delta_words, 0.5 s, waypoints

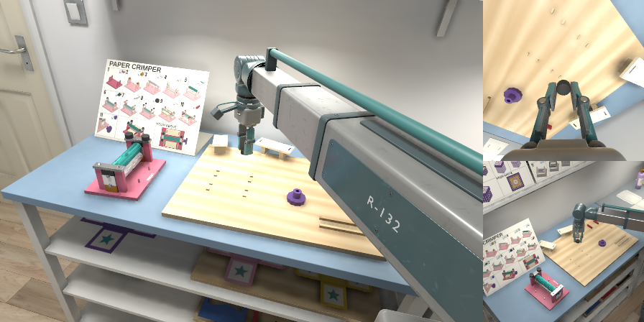R 32 408 753, 0 100 0, -48 0 88, 25. Base. Camera 529, 3 52 85, 100 -5 0

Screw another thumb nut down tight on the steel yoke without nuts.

R left 188 up 19 near 53 ccw 36 tipleft 1 close 25 B500500500
